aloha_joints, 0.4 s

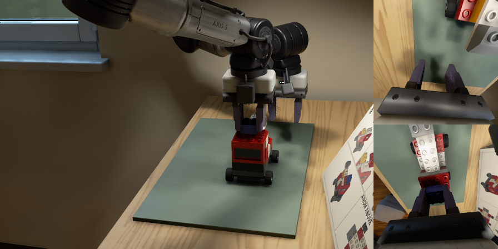R joints 70 21 -106 89 70 -68 -27, 482 -59 135, 0 0 -100, 98 20 0, 31. L joints 21 8 -28 84 16 -99 -53, 492 131 82, 0 0 -100, -98 -18 0, 45. Torso joints 496. Base. Camera 842 -959 537, -45 81 -38, 88 47 -6
[0.359, 0.134, -0.484, 1.465, 0.278, -1.725, -0.928, 0.48, 1.215, 0.362, -1.844, 1.553, 1.218, -1.179, -0.466, 0.32, 0.496, 0.000, 0.000, 0.000]

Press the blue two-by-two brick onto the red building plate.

[0.359, 0.134, -0.484, 1.465, 0.278, -1.725, -0.928, 0.48, 1.206, 0.361, -1.846, 1.540, 1.213, -1.172, -0.473, 0.19, 0.496, 0.000, 0.000, 0.000]
